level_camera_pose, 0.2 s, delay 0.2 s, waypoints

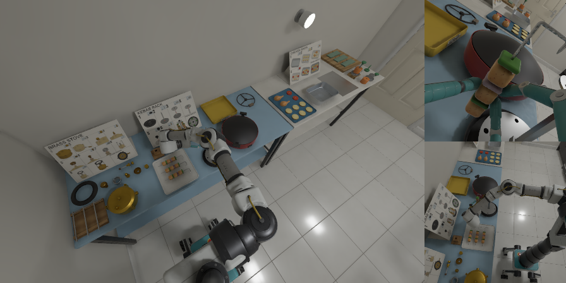R -41 982 657, 79 36 49, 53 -2 -85, 19, tips 0 -26 199, 7 7 197, -10 6 197. Base. Camera 1130, 0 85 53, 100 0 0
R490746414579536549553498415019t500500500i500500500m500500500 B500500500

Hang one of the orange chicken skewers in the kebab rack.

R495748410579535550554499416004t500522494i501485497m498489499
